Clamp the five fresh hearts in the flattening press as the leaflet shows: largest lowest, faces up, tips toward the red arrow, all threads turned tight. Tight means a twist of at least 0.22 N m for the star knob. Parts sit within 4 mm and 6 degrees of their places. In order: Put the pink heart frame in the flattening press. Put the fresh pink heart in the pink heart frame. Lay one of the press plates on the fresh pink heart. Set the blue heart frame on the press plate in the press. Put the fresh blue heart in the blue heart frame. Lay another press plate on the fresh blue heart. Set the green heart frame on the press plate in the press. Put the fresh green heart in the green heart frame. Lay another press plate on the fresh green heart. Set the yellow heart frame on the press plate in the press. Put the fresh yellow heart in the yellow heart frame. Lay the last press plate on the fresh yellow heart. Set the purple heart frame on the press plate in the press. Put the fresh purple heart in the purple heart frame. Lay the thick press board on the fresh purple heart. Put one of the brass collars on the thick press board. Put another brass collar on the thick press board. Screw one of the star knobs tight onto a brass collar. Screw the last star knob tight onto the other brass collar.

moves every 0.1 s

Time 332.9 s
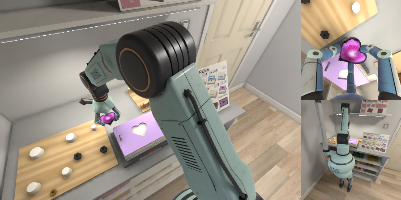C546 R452639353499600501552499585052t500465646i529517646m471516647e504528302 E473546

R559493487
R560498488499499499500
R559501488
R554503488500498499500
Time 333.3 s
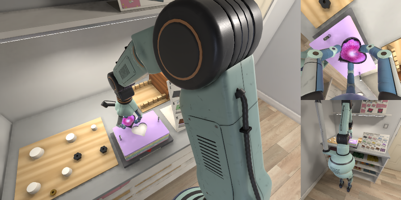C546 R478637348499600500551500586052t500465646i529517646m471516647e519518295 E473546

R537512491
R517519496
R505515500499500498500
hold
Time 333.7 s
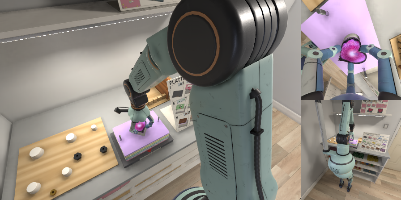C546 R488643345500600500550500587052t500465646i529517646m471516647e522517295 E473546

hold
hold
R501507500500499500500
R501514500i490496497
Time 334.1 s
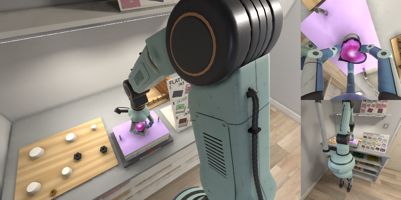C546 R489644345501600500549500587052t500465646i529517646m471516647e521518297 E473546

R501514501
R501509500
R500505499
hold
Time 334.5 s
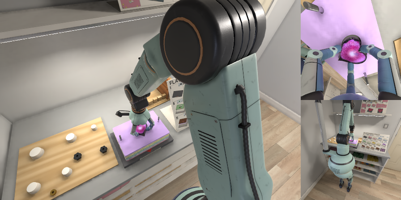C546 R489649345501600500549500587052t500465646i529517646m470517647e519519299 E473546

R500500500
hold
Rt500504499i493497498m507497498
Rt500501500i498499500m502499500
Rt500499500i501501500m499501500
Rt500497500i503502500m497502500
Rt500495500i504503500m495503500
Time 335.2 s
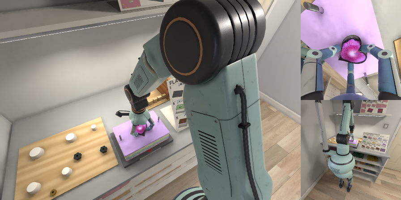C546 R489649345501600500549500587056t500463647i531518647m469517647e519519299 E473546

Rt500495500i505503500m494504500
Rt500497500i504502500
Ri502501500m496503500
hold
hold
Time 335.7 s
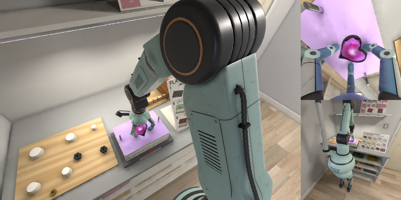C546 R489649345501600500549500587066t500460647i535521647m463521646e519519299 E473546

R499500500t500505500i496497500m503498500
R498500501500499501500m504498500
Rt500505500i496497500
R500500500m504498500
Rm504498500
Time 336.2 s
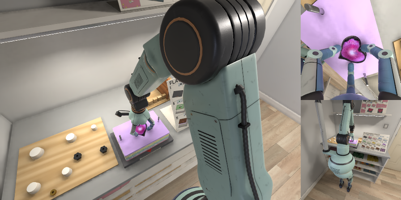C546 R489649345500600500549500587057t500465647i531518647m466519647e519519299 E473546

Rt500504499i495498499m504497499
Rt500507498i491495497m508495498
R501500501t500499500i499500500m501499500
R500500501t500497501i503501501
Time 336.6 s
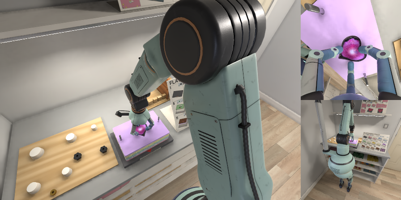C546 R489649345500600500548500587045t500469645i525515645m472516645e520519299 E473546

R499500501500499500500
R498500500500501500500
R499500499500504500500i501501500
R500500498500500500500
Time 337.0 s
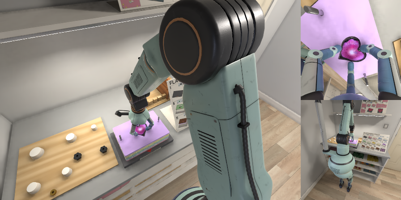C546 R488649346500600500550500586052t500465647i530517647m470517646e519519299 E473546

R501500498500495500500
R501500499500499500500
R501500500500504500500
R501500501500502500500
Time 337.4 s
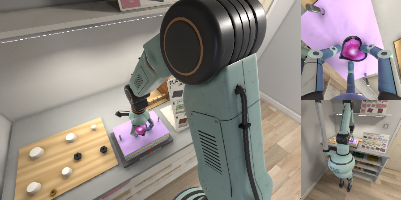C546 R489649345500600500550500587053t500465647i530517647m470517646e520519299 E473546

R501500502500499500500
R500500501
R499500500
hold
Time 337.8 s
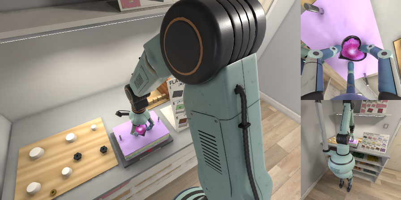C546 R489649345500600500549500587053t500465647i530517647m470517646e520519299 E473546

hold
hold
Rt500494500i505503500m495503500
hold
hold
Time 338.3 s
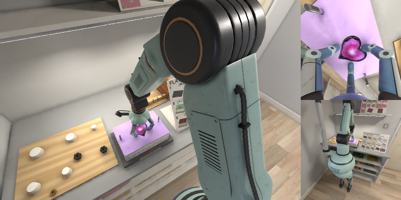C546 R489649345500600500549500587060t500461647i533519647m467519646e520519299 E473546

hold
Rm499501500
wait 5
R500488502t500512500i490494500m510494500
R501476507500502500500
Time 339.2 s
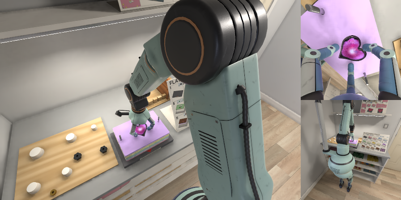C546 R489647346500600500549500587061t500461647i534519647m466519646e520518298 E473546

R505470522500508500500t500512500i490494500m510494500
R508468537501513501500t500508500i490494500m510494500
R509469546501516501500t500504499i496497499m504498499
R509469548502517501500t500505500i496498500m503498500
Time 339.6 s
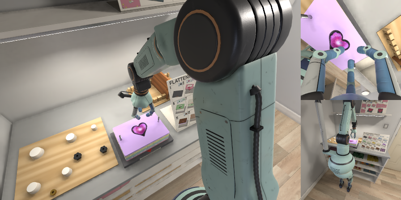C546 R491633360499600501563500577034t500475647i522512647m478512646e524517298 E473546

R510469549502516500500t500503499i497499499m502499499
R511470548503515500500t500506499i493496498m506496498
R514471549505512499500t500501500i499499500m501500500
R517473548507508498500t500503499i496497499m504498499
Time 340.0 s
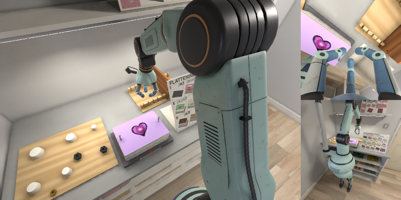C546 R497619382499600506579497561024t500479646i517510645m482510645e526520304 E473546

R522478546510500497500t500500501i500500501m499501501
R528483545513492495500t500499501i502501501m499500501
R533493541514485494500
R537502539512484495500
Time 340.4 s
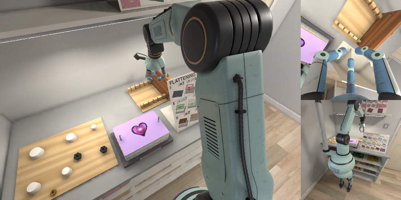C546 R509612402504597523572482567026t500479647i518510646m481511646e529523309 E473546

R536510541505494500500i501501500
R531515544497506506500
R525517541492513509500
R520516536491515510500
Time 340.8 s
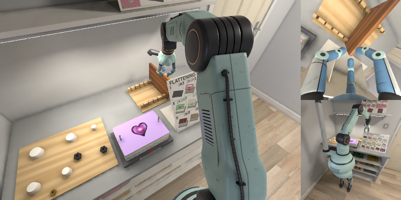C546 R521616418499598522574486566027t500478647i519511646m481511646e534534324 E473546

R515512525493513508500
R509508516495509506500
R504504508
hold
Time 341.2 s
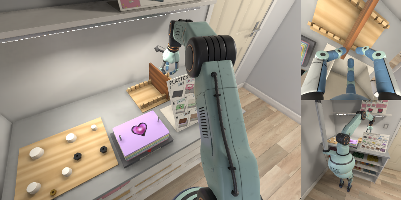C546 R526621428492599512585501553028t500478647i519511646m481511646e537546334 E473546

hold
hold
R494505507
R489510514
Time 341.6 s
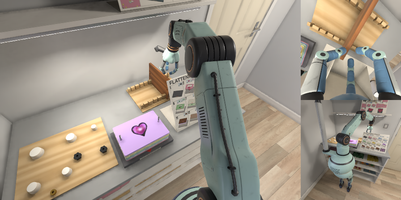C546 R525622429491599513585500553028t500478647i519511646m481511646e537547336 E473546

R487515517
R488516517
R489516517501500500500
R490515516
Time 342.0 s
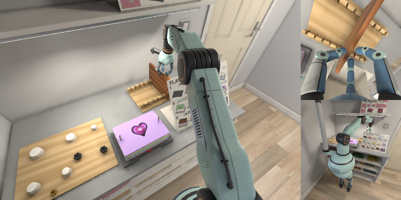C546 R520629436492599513585500553028t500478647i519511646m481511646e534559342 E473546

R491514515
R492513513
R495508508
hold
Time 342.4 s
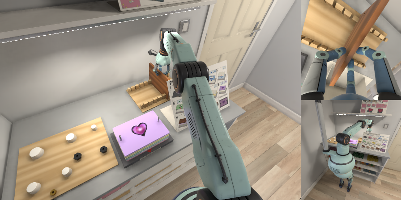C546 R517634442492599513585500553028t500478647i519511646m481511646e533572347 E473546

hold
hold
R500500500t500505500i496498500m504498500
hold
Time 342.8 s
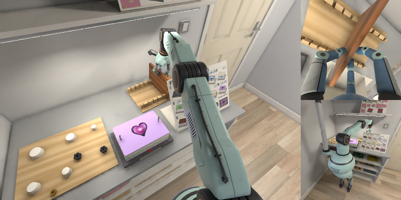C546 R517634442492599513585500553027t500479647i519511646m481510646e533572347 E473546

Rt500506500i496498500
Rt500506500i496498500m504498500
Rt500501499i496497500m504498500
Rt500500499i496497500m499500500
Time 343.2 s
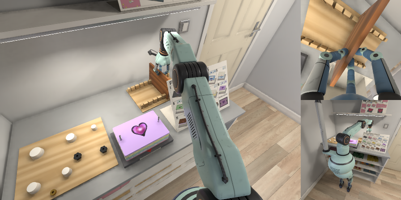C546 R517634442492599514585500553018t500484648i515509647m485509647e533572347 E473546

Ri495496500m499500500
Ri495496500
Ri495496500
Ri494495499
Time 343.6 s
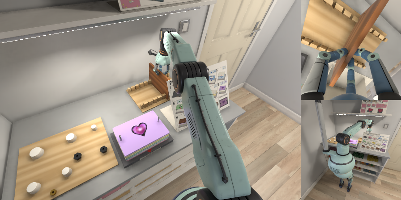C546 R517634442492599514585500553017t500482647i511508648m485509647e533572347 E473546

Ri493495499
Rt500505498i492494495m506496497
Rt500516492i480487485m519489489
Rt500525486i471481474m529483479
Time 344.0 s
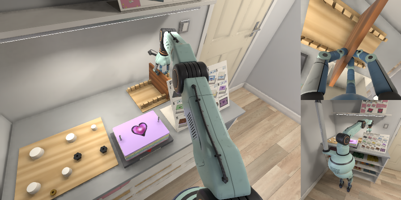C546 R517634442492599513585500553009t500483647i504506646m490507644e533572347 E473546

Rt500528482i473480473m526484478
Rt500528483i475480475m525484479
R500498499i475480476
R502494498501500500500
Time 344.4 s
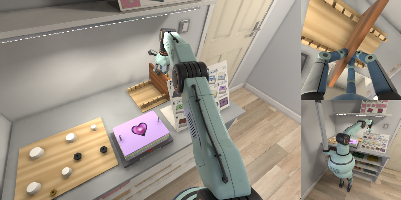C546 R517634442492599513585500553005t500484646i503506645m493506643e533571347 E473546

R504489495502500501500
R506482490503500502500
R508475486504500503500i476479476
R510470484505500504500
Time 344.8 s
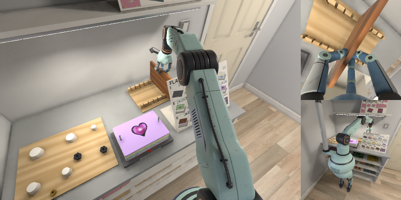C546 R519629439490598517585500553005t500484646i503506645m493506643e535556341 E473546

R510469485506500504500
R509465486506500504500
R508461487506500503500
R508459488505500503500t500528483i477478477
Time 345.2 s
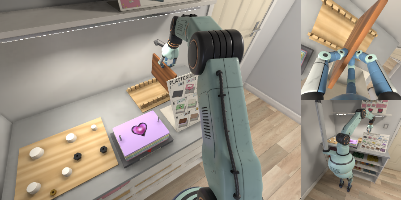C546 R523612432483595527585500553005t500484646i503506645m493506643e538539329 E473546

R507459488504500503500
R509461486503500502500
R510462484502500501500
R511462483501500501500
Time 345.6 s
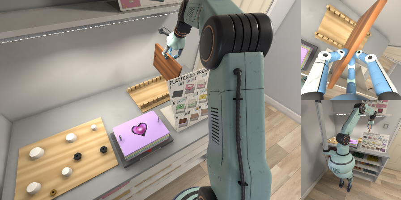C546 R527595426480593532585500553005t500484646i503506645m493506643e541529319 E473546

R511462483501500501500
R510461485501501502500t499528482i478477477
R507461488500502503500
R504469494497505508500
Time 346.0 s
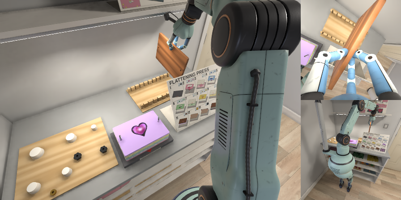C546 R531578420478592533585501552005t500484646i503505645m493506643e543523312 E473546

R503479499495508515500
R505488503494511518500
R508491504494512519500t499528482i479477478
R509495502494513519500
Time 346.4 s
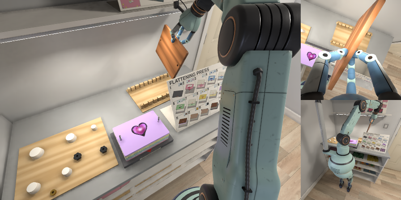C546 R532572420464588531589523539005t500484646i503505645m493506643e547525315 E473546

R508498499494513517500
R500504496493510512500
R493509494493506508500
R492507495496503505500t499528482i473481474
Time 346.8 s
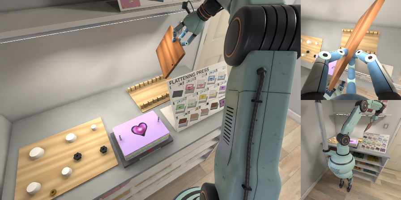C546 R532573419450582529586546520005t500484646i504505645m494506643e550525315 E473546

hold
Rt499528482i472481473
R501499500t499528482
Rt499528482i473480473
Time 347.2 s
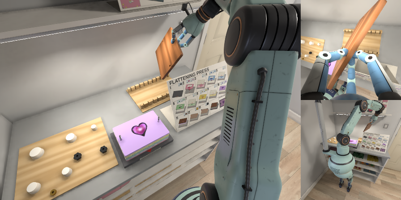C546 R532574418449581528586548518005t500484646i503506645m493506643e550525315 E473546

Rt499528482 B498502500
Rt499528482 B495506500
Rt499528482 B492511500
Rt499528482 B489516500
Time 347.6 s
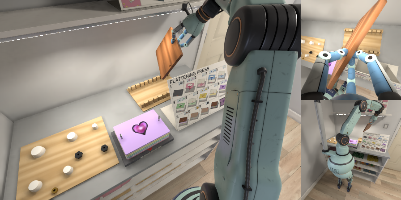C546 R532574418449581528586548518005t500484646i503506645m493506643e550525314 E473546

Rt499528482 B486520500
Rt499528482 B484523500
Rt499528482 B482526500
Rt499528482 B479529500
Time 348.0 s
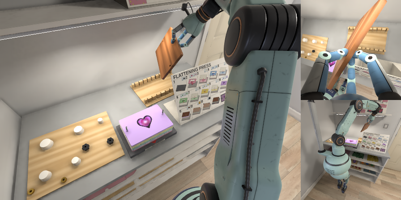C546 R532574418449581528586548518005t500484646i503506645m493506643e550525314 E473546

Rt499528482 B477531500
Rt499528482 B476534500
Rt499528482 B475536500
Rt499528482 B474537500
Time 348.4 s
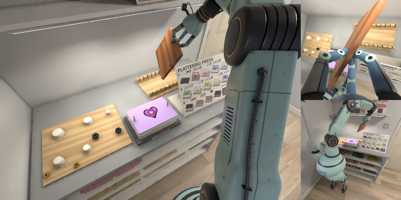C546 R532574418449581528586548518005t500484646i503506645m493506643e550525315 E473546

Rt499528482 B473537500
Rt499528482 B473537500
Rt499528482 B474536500
Rt499528482 B475535500
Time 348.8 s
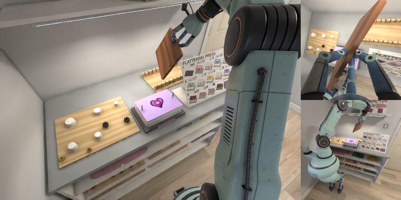C546 R532574419449581528586548518005t500484646i503506645m493506643e550525315 E473546

Rt499528482 B476534500
Rt499528482 B477532500
Rt499528482 B480529500
Rt499528482 B482526500
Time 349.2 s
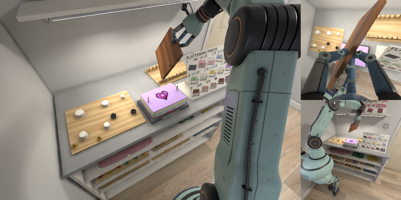C546 R532573419449581528586548518005t500484646i503506645m493506643e550525315 E473546

Rt499528482 B484522500
Rt499528482 B486518500
Rt499528482 B489515500
Rt499528482 B492511500
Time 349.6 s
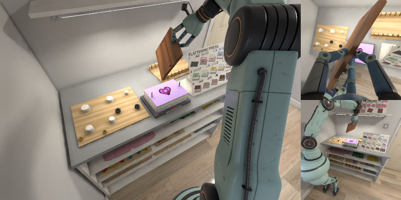C546 R532574419449581528586548518005t500484646i503506645m493506643e550525314 E473546

Rt499528482 B496506500
Rt499528482
Rt499528482
Rt499528482
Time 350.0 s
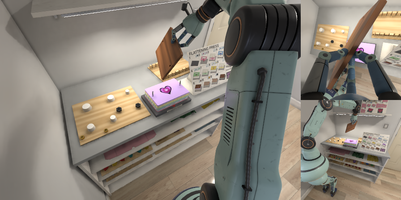C546 R532574418449581528586548518005t500484646i503506645m493506643e550525315 E473546

Rt499528482
Rt499528482
Rt499528482
Rt499528482
Rt499528482
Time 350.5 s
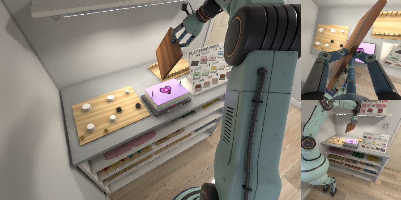C546 R532574418449581528586548518005t500484646i503506645m493506643e550525315 E473546

Rt499528482
Rt499528482
R501501499500501502500t499528482
R501507497500504505500t499528482
R502515495500507509500t499528482
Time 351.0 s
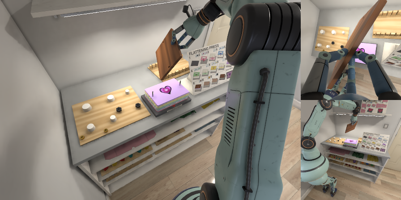C546 R532576418446578531584552515005t500484646i503506645m493506643e550524314 E473546

R503523493500509514500t499528482
R504529492501512517500t499528482
R503531491501514519500t499528482
R503531490502514519500t499528482
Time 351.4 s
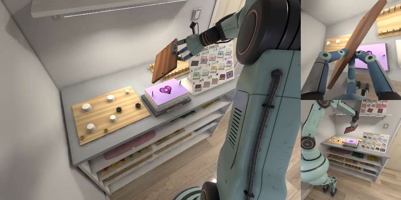C546 R532589415434562543569572501005t500484646i503506645m493506643e552521309 E473546

R503531490503513518500t499528482
R503532490504513518500t499528482
R502532490505514518500t499528482
R502531491505514517500t499528482
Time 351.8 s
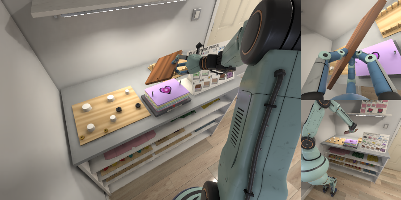C546 R533602411431541560547588494005t500484646i503506645m493506643e554521309 E473546

R502531491507514517500t499528482
R502531491508514517500t499528482
R502531491509514516500t499528482
R501531491510515515500t499528482
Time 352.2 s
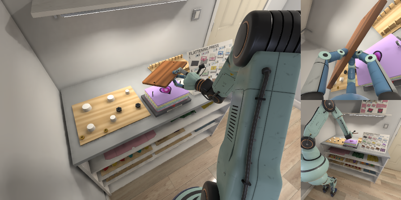C546 R534616407440517578523597497005t500484646i503506645m493506643e556528317 E473546

R501531492511515515500t499528482
R501530492512515514500t499528482
R501531492512515514500t499528482
R500530493511513512500t499528482
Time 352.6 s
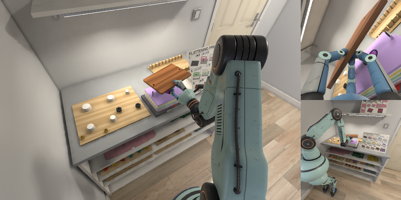C546 R535627405456495589506599508005t500484646i503506645m493506643e555545333 E473546

R500529495508508508500t499528482
R499523497504504504500t499528482
R499512499502501502500t499528482
R500503500t499528482
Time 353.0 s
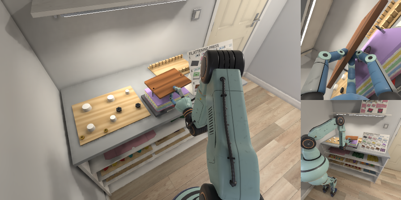C546 R535637403464486592500599515005t500484646i503506645m493506643e553559342 E473546

R500500500t499528482
Rt499528482
Rt499528482
Rt499528482
